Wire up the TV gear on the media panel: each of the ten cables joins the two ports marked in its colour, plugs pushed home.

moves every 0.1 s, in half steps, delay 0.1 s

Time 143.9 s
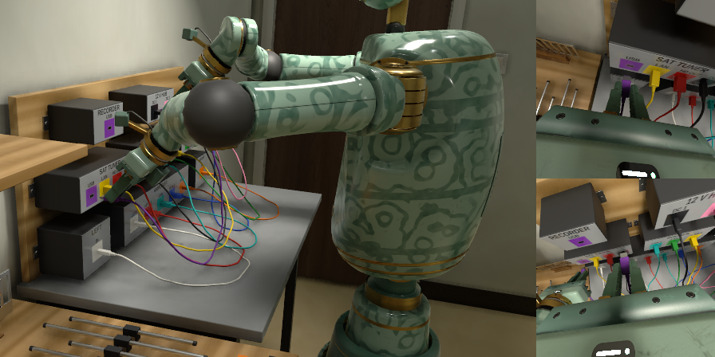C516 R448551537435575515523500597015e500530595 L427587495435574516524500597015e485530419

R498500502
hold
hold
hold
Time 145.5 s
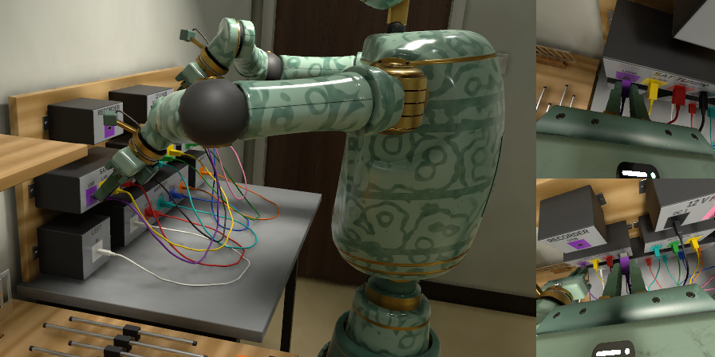C516 R447551538435574516523500597015e501531595 L422587497435574515522500598015e482530423

hold
L484498503
L479498505501500504500
L477500505502500508500
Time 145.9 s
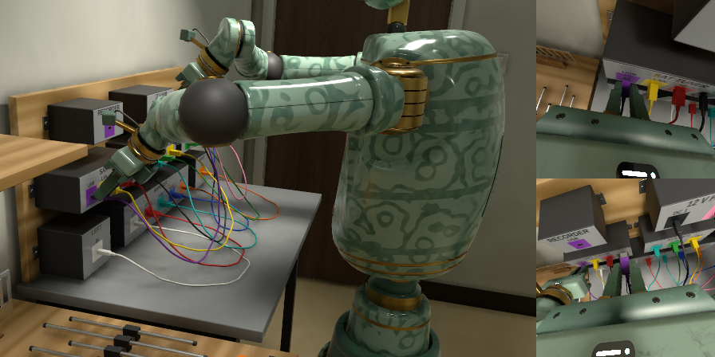C516 R447551538435574516523500597015e501531595 L421587497435575515522500598015e482530423

L479500505502500510500
L479498505501496504500
L479498505499494496500
L479498505500502498500
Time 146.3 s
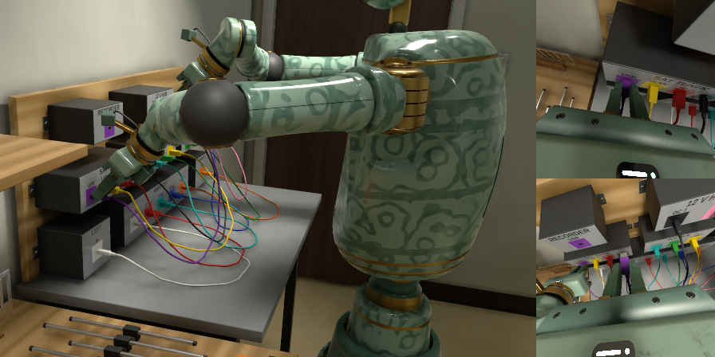C516 R448551537435574516523500597015e501531595 L420587497434574515522500598015e482531424

L480498504501508504500
L488498503502504508500
L496498501502498508500
L502498502
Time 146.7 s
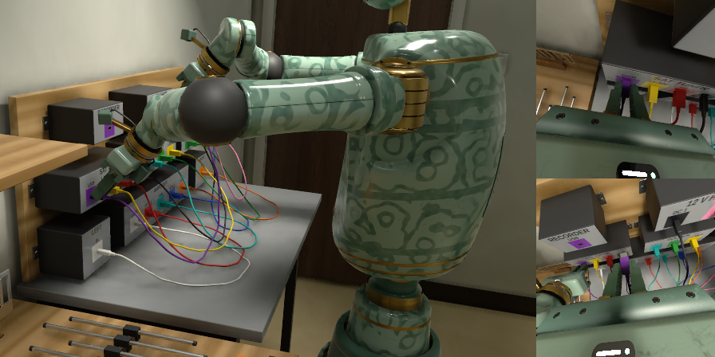C516 R447551538435574516523500597015e501531595 L420587497436575515523500597015e482530424

L506498501
hold
hold
L506498501500500500510
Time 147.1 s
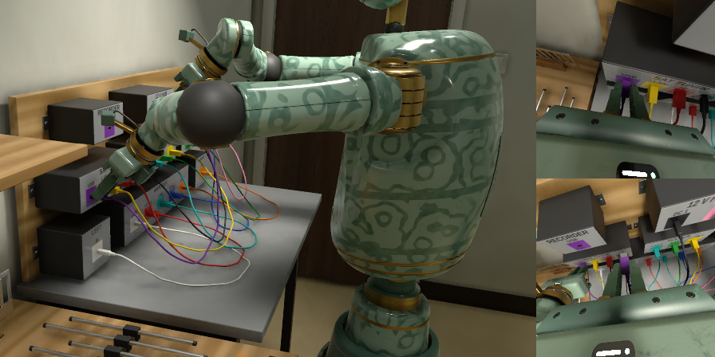C516 R446552538435574516524500597015e500531595 L420587497434574515522500597015e482531423

hold
hold
hold
L502496500
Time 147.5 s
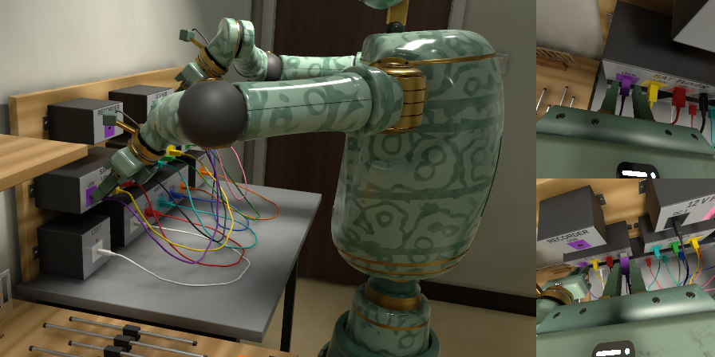C516 R447551538435574516523500597015e501531595 L421587497434574515522500598025e482531423

L516482497
L531466493500500500504
L547450481
R501498496 L557444469500500500514
